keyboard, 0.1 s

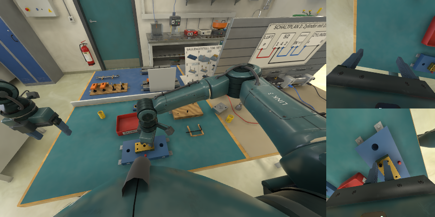R -54 462 246, 0 100 0, -14 0 -99, 17. L -429 372 230, 0 100 0, 98 0 17, 95. Base. Head -10 45. Camera 523, 0 71 71, 100 0 0

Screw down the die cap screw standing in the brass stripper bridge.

-
